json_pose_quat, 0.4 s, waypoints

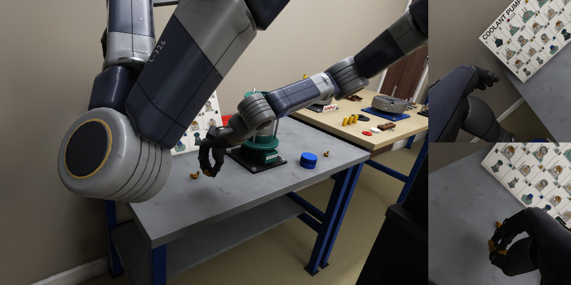R 362 134 87, 0 0 -100, 96 29 0, 8, tips 15 36 124, 24 60 125, 6 57 125, -9 41 57, -22 41 51. L 383 330 336, 0 0 -100, -100 0 0, 96, tips 15 12 123, 21 -106 124, 4 -106 125, -13 -107 122, -28 -104 102. Base. Camera -221 424 491, 81 -40 -43, -41 -91 8
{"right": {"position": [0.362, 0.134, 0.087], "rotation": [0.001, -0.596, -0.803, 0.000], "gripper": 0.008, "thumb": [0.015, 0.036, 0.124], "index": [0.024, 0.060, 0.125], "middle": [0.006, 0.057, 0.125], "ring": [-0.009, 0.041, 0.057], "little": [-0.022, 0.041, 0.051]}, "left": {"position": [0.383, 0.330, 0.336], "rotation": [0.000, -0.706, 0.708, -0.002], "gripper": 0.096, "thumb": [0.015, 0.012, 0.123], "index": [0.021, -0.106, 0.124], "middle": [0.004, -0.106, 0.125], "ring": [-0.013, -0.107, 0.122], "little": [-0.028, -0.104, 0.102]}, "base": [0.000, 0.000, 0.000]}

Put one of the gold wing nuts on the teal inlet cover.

{"right": {"position": [0.366, 0.127, 0.187], "rotation": [0.001, -0.600, -0.800, 0.001], "gripper": 0.000, "thumb": [0.016, 0.051, 0.119], "index": [0.022, 0.051, 0.122], "middle": [0.005, 0.050, 0.121], "ring": [-0.010, 0.043, 0.056], "little": [-0.021, 0.041, 0.051]}}
